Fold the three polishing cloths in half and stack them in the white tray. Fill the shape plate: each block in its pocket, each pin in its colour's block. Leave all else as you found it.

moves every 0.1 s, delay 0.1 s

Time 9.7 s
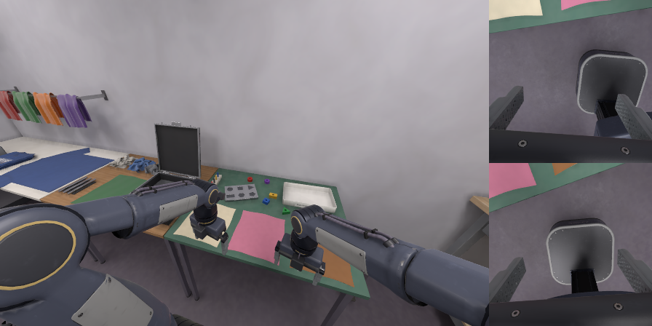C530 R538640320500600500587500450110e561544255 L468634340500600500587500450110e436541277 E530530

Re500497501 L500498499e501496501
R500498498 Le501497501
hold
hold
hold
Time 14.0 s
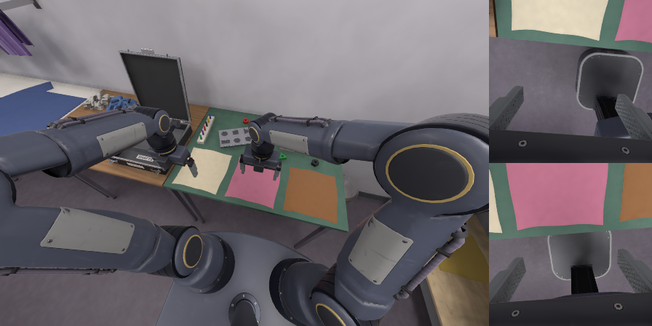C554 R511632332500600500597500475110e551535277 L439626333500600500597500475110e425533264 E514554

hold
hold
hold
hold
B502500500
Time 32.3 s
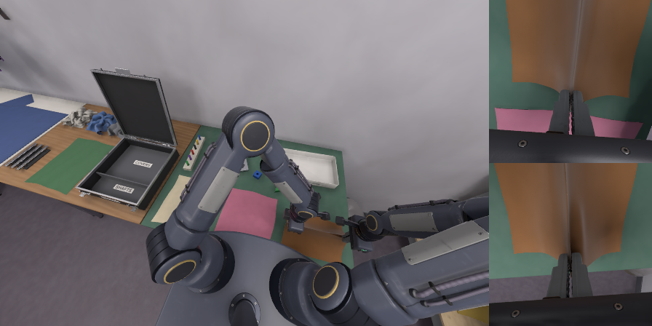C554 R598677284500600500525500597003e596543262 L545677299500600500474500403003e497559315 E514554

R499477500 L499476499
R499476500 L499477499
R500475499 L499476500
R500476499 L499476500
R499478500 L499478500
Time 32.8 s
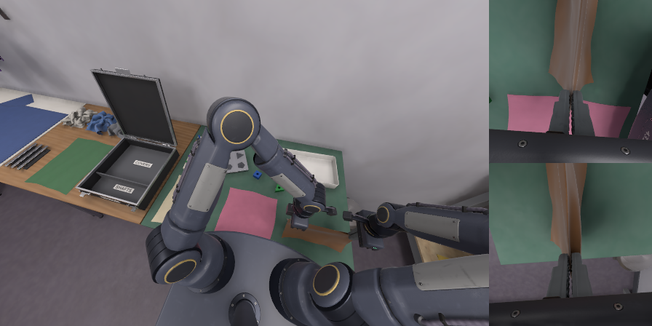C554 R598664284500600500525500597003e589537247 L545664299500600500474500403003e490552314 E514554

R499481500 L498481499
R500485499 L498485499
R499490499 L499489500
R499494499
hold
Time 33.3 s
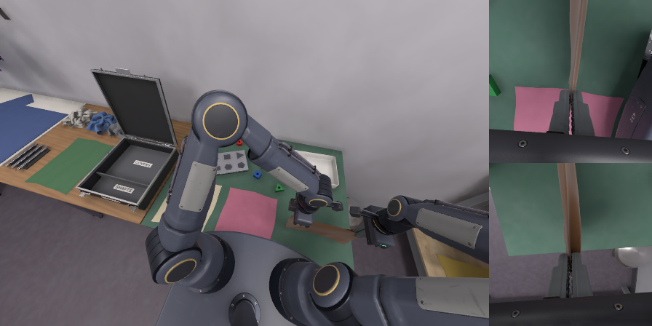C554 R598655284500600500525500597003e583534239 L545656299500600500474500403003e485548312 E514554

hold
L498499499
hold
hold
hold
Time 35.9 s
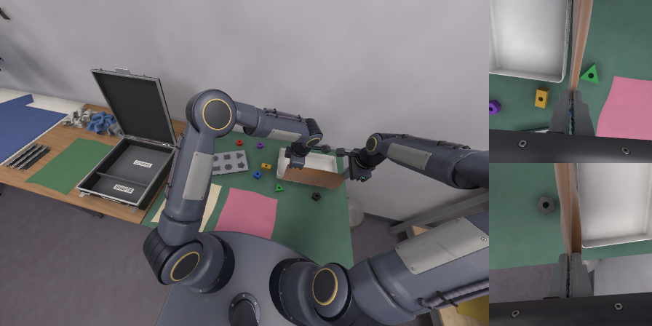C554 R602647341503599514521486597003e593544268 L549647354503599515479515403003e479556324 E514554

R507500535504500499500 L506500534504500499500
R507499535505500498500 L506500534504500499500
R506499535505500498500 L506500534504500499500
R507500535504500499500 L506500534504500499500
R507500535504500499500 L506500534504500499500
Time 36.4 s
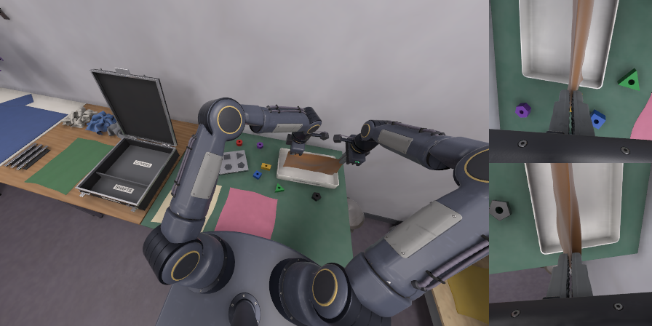C554 R606647361505598521521478595003e595551280 L553647373504598521479522405003e484564329 E514554

R507500535504500499500 L506501534505500499500
R506502534504500499500 L506503533504500499500
R506504534504500499500 L506505532504500499500
R506508530503500499500 L505510529
R505512527 L504513526
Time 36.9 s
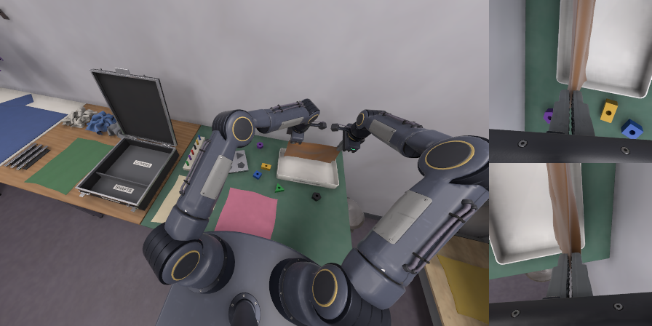C554 R610649380506596527521472594003e595561292 L557649392505596527479528406003e490575332 E514554

R503516520 L503516519
R502517514 L502517513
R502516508 L500516507
R501514504 L499514503
R499512502 L499511502
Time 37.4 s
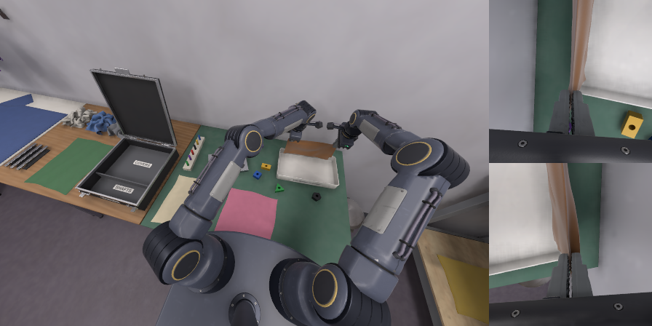C555 R613658390506596529520471593003e595572301 L559658401506596528479529406003e497589334 E514554

R499508501 L499508501
R499504499
L498501499
R499499499
hold
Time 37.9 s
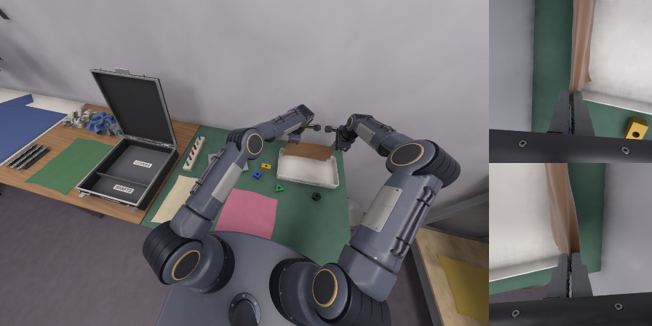C554 R613662391506596529520471593003e595575302 L560662402506596529479529407003e497592335 E514554

hold
hold
hold
L498498498
hold
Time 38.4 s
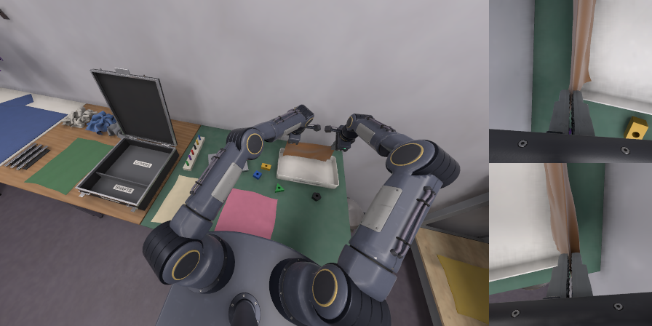C554 R613662391506596529520470593003e596575302 L560662402506596529479529407003e497592335 E514554

hold
hold
hold
hold
hold
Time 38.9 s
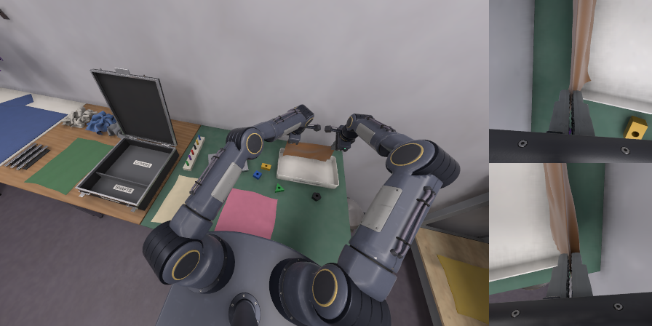C554 R613662391506596529520470593003e595575302 L559662402506596529479529407003e497591335 E514554

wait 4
R499499497 L498500497
R498499495 L497500495
R498500493 L497500493
R497501491 L497502491
R497503488 L497504489501500499500
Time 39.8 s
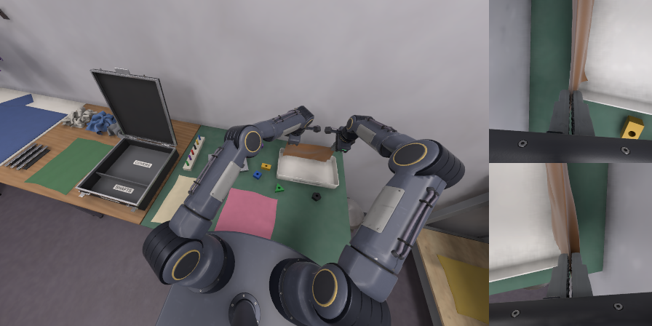C554 R612662389507595529520470593003e596573301 L559663400506596529479529407003e496589335 E514554

R496505487 L496505488e491493503
R497506487 L495506487
R497508488 L496508487
R497509487 L496509487
R496510487 L496510487
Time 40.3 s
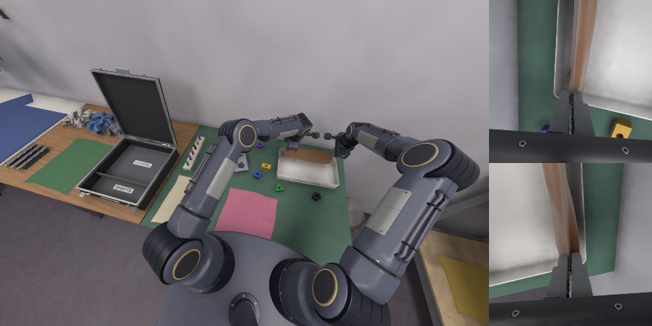C554 R611665383507595529520470593003e597570298 L558666395507595529480530407003e492584336 E514554

R496510488 L496510488
R497510488 L496511489
R497511488 L496511488
R497511488 L497511488
R497511489 L497511489
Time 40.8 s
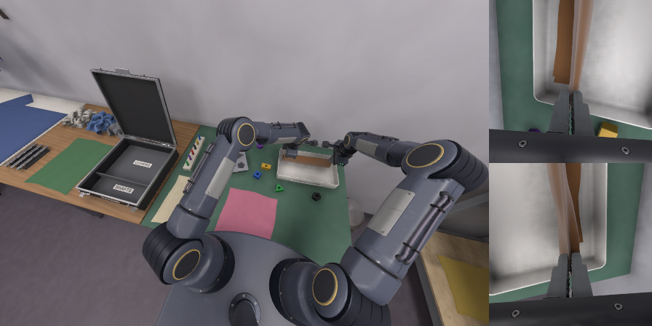C554 R610672377507596529520470593003e598569297 L556673388507595529480530407003e491582335 E514554

R497510489 L496511489
R496511488 L496511488
R497511488 L497511488
R497511489 L497511489
R497511489 L496511489
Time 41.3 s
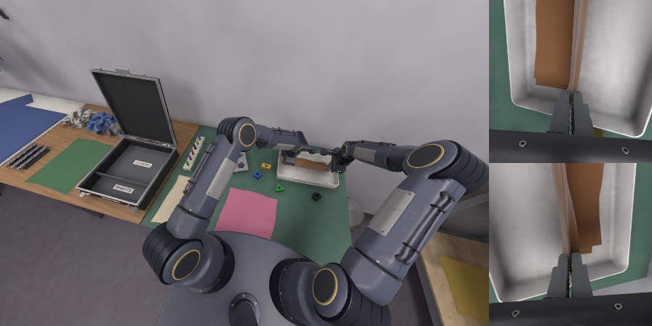C554 R608679371507595529520470593003e598569296 L555679382507595529480530407003e492581335 E514554

R497511489 L496511489
R497511489 L497511489
R497510490 L497511490
R497509490 L496510491
R497508491 L497508492
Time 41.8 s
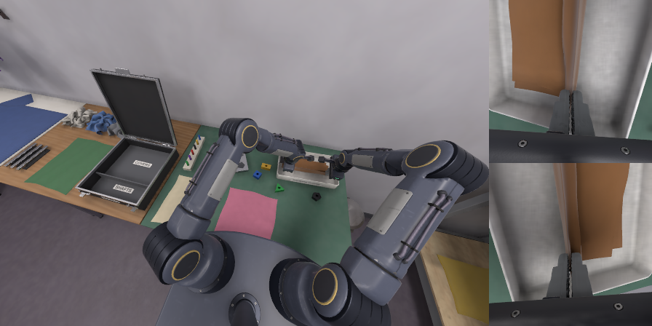C554 R607685366506596529521470593003e598570297 L554686377507595529480530407003e493582334 E514554

R498507493 L498506493
R498505495 L498505495
R499503496 L498503496
L498501497
R499499499
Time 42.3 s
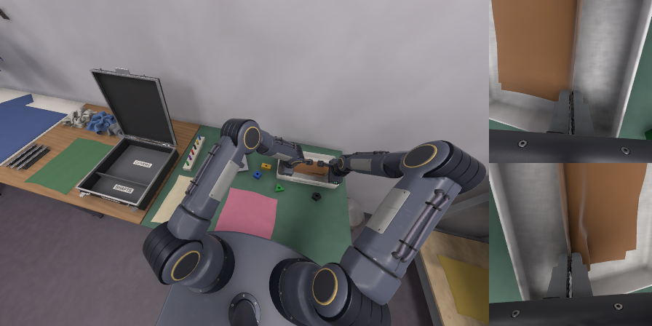C554 R607689363506596529520470593003e598570297 L553689374507595529480530407003e494582333 E514554

R499499499
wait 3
L499499500
hold
L499500500
hold
hold
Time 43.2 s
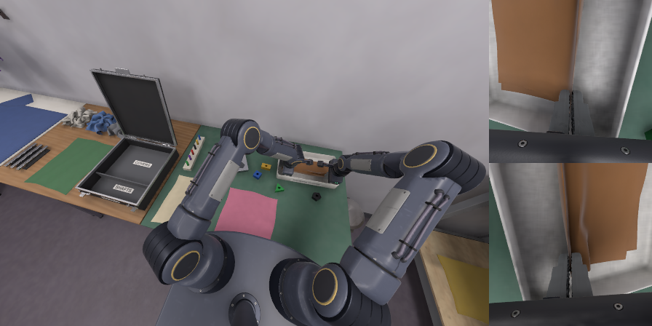C554 R607689363506596529520470593003e598570298 L554689375507595529480530407003e494582333 E514554

hold
R499499499500500500515 L499499499500500500515
hold
hold
hold
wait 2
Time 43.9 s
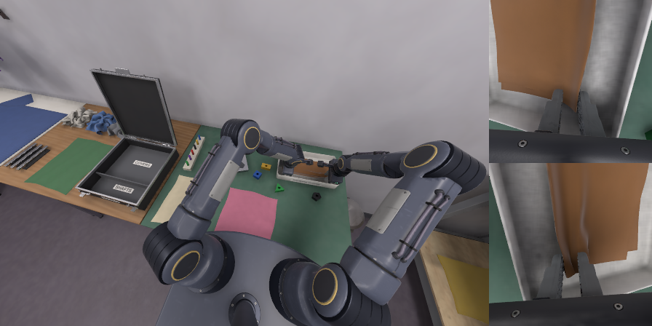C554 R607689363506596529520471593018e598570297 L554689375506595529480530407018e494582333 E514554

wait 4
R499497499 L499497498
R498493497 L498493496499500500500
R497487495500499500500 L497488494
R497483494 L497483494
R498480494499500500500 L498479493
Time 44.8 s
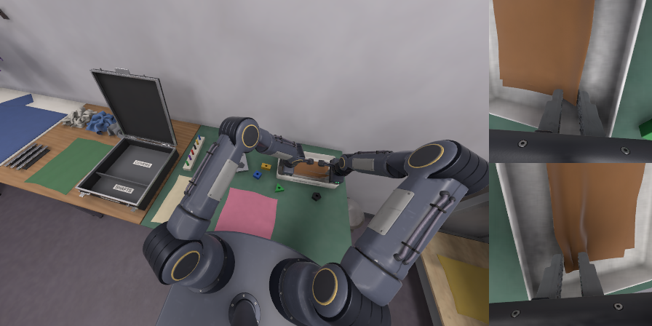C554 R606685361506596529520470593018e598568296 L553685373506596528480529407018e493580333 E514554

R498479495498500501500 L498478495498499501500
R498478496497500501500 L498478496497499501500
R499478497496500500500 L499479497496500501500
R498478498496500500500 L499478497496500501500
R498478497496500501500 L498478498496500500500
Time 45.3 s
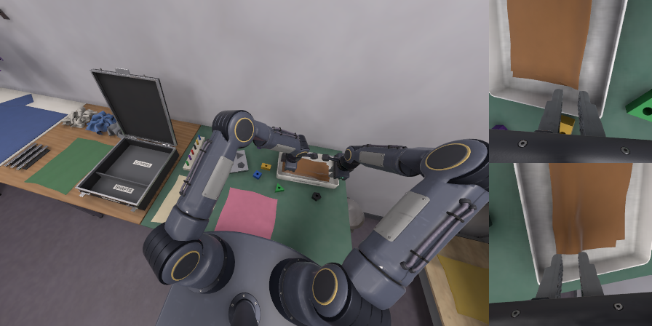C554 R606674360505597524520475595018e598562290 L553674371505597524480524405018e490574332 E514554

R498481497497500501500 L498481498496500500500
R499485498497500501500 L499485498
R499491499 L499491498499500501500
hold
hold
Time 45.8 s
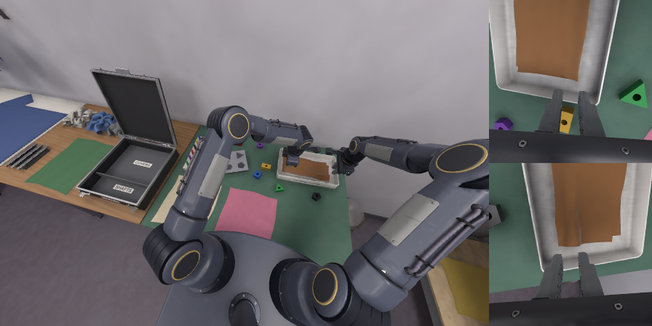C554 R606666359504598519521480596018e597558287 L553666370504598519480520404018e487571332 E514554

hold
R494499496500500500525 L494499496499500500525
R489500491 L489500493
R482500487499501500500 L482500489499501500500
R477500483498501500500 L477501485499501500500e482490502
R471501479498501500500 L471501481498501500500
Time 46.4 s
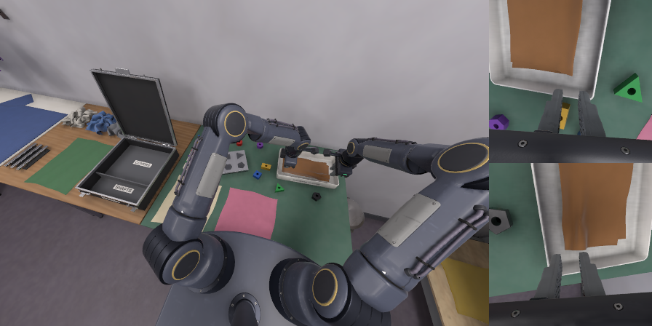C554 R602667356504598519521481596027e595556286 L549667368504598518479518404025e484568331 E514554

R466502476497501500500 L466502477497501500500
R464502474497501500500 L464502476497501501500
R462501472497501501500 L462502475497501501500
R462502471497501501500 L461502474497502501500
R462502472497501501500 L461502474497501501500
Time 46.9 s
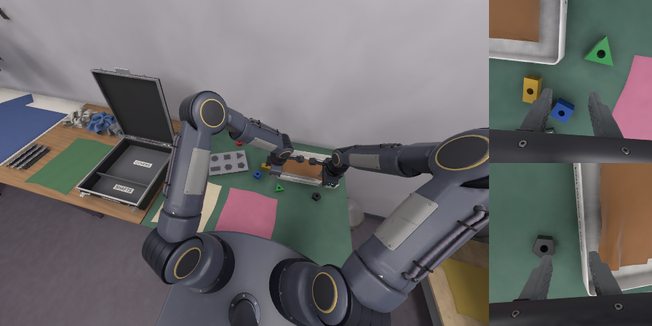C554 R584668343503599514523486596043e587549285 L531668356503599514477514404043e472560330 E514554

R461502472497501501500 L462502474497501501500
R462502472497502501500 L462502474497501501500
R462502471497502501500 L462502474497501501500
R462502471497501500500 L462502474496502501500
R463502472497501500500 L463502474
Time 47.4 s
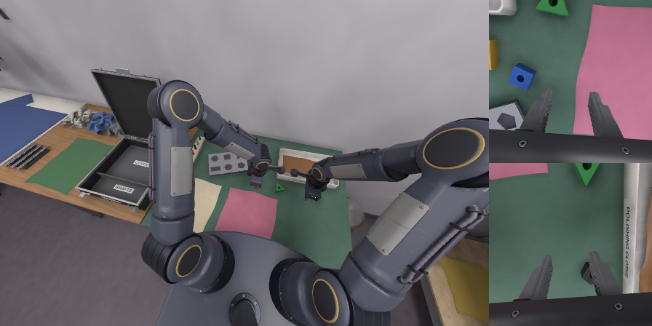C554 R564670328502600509526491596043e577544285 L511669343502600509475509404043e460552325 E514554

R463503473497501501500 L462502475497501501500
R462503472497501501500 L462502474497501501500
R462502472497501501500 L463503475497501501500
R463503472497501501500 L464504475497501501500
R466507474497501501500 L466507476497501501500
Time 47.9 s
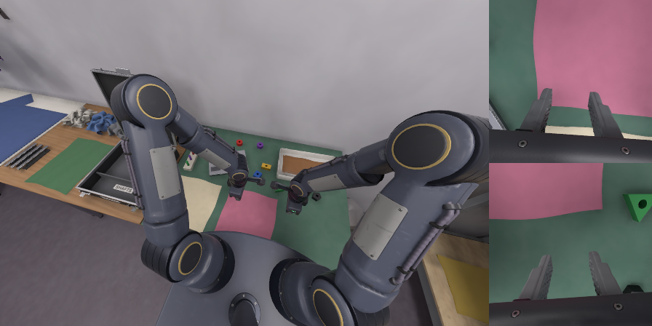C554 R544671314502600503528496596043e563541286 L490671329501600503472503404043e448546319 E514554

R471515477 L471515479498501500500
R478522483499500501500 L479522485
R485526487 L485525488e518512517
R490525491 L490524491e523514518
R494519493 L494519494500500501500e521512513
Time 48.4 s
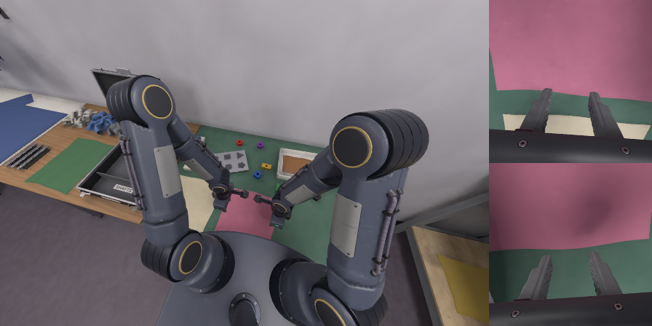C554 R530680303501600500529500596043e543545293 L477680320501600500471500404043e449548322 E514554

R496513495 L496513495e516510509
R498506497 L498506496500500500500e508505505
hold
hold
hold
